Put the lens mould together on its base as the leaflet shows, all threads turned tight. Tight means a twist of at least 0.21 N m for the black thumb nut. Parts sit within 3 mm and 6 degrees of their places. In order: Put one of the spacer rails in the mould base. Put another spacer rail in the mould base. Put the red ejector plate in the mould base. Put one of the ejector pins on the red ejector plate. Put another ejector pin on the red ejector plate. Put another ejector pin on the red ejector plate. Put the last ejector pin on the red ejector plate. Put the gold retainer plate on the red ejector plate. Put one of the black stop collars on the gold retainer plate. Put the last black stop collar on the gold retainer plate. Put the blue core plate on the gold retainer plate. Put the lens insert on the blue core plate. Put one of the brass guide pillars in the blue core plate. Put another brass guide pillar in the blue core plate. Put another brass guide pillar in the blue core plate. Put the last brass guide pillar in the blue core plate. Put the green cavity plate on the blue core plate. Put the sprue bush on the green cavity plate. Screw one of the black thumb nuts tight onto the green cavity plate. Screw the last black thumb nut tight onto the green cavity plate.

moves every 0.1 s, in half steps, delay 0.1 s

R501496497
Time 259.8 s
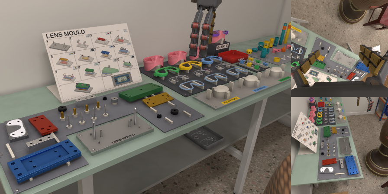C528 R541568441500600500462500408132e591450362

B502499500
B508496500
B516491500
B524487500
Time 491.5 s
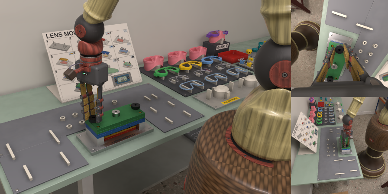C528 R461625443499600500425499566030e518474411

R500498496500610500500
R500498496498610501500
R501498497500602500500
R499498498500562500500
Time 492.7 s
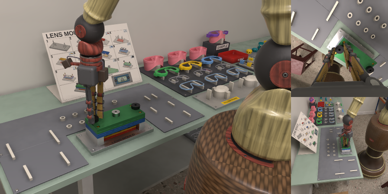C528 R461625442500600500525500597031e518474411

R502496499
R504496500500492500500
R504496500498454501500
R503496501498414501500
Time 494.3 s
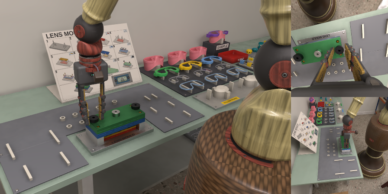C528 R460625442500600500416500446039e518474411

R500498500500392500500
R502498499500390500500
R502496499500390500500
R502496499500392500500
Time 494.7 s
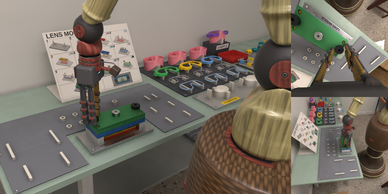C528 R460625442500600500483500402039e518474411

R502496499500392500500
R502498499500392500500
R502498499500392500500
R504498498500390500500
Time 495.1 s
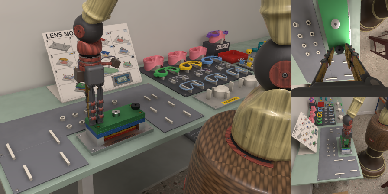C528 R460625442500600500560501420039e518474411

R504496498500390500500
R504496498500392500500
R503496501500392500500
R503498501500392500500
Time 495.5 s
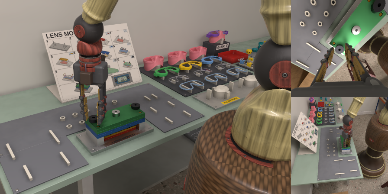C528 R460625442500600500599500490039e518474410

R503498501500392500500
R504498500500398500500
R504496500500436500500
R502496499
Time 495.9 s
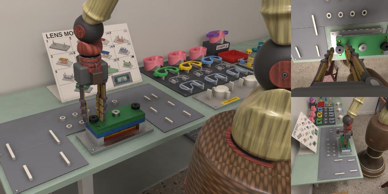C528 R461625442500600500576500564039e518474411

hold
R502498499500500500477
hold
R503496501
hold
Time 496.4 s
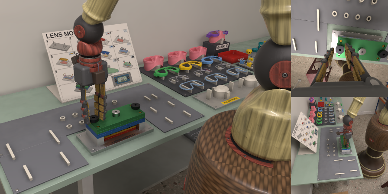C528 R461625442500600500570500572039e518474410

hold
hold
hold
hold
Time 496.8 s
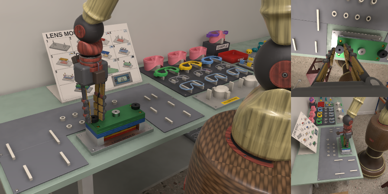C528 R461625442500600500570500572031e518474411

hold
hold
R502498499500508500500
R502498499500546500500
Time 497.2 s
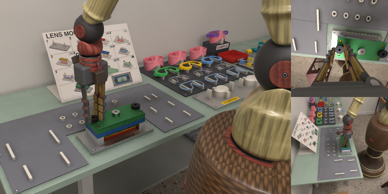C528 R461625442500600500570500572030e518474411

R502498499500586500500
R500498500500604500500
R500498500500608500500
R500498500501610502500
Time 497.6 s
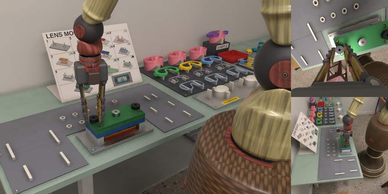C528 R460625442500600500599500516030e518474411

R500498500501610502500
R502498499500608500500
R502498499500608500500
R503498501500610500500
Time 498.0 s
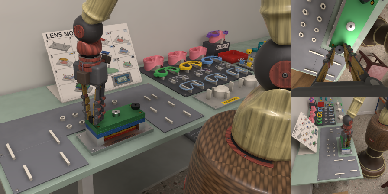C528 R460625442500600500585500447030e518474411

R503498501501610502500
R503498501501608502500
R503498501500608500500
R504498500500610500500
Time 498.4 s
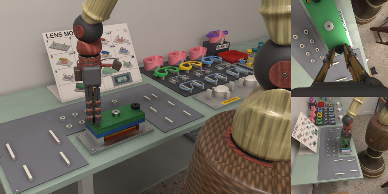C528 R460625442500600500518500402030e518474411

R504498498500610500500
R504498498500608500500
R504498498500608500500
R504498498500610500500
